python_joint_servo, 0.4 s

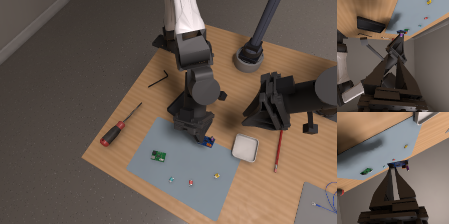R joints 43 10 111 15 102 40, 396 2 84, 63 31 -71, -8 94 33, 11. L joints 28 -20 122 30 58 -39, 325 86 182, 32 -76 -56, 95 25 19, 26. Camera 569 60 625, -33 -30 -89, -54 84 -9
right.servo_j([0.747, 0.181, 1.944, 0.264, 1.776, 0.702])
right.gripper.move(0.011)
left.servo_j([0.480, -0.347, 2.122, 0.522, 1.011, -0.672])
left.gripper.move(0.026)

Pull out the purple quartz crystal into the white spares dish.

right.servo_j([0.643, 0.000, 2.152, 0.074, 1.487, 0.578])
right.gripper.move(0.001)
left.servo_j([0.545, -0.270, 2.116, 0.425, 1.062, -0.619])
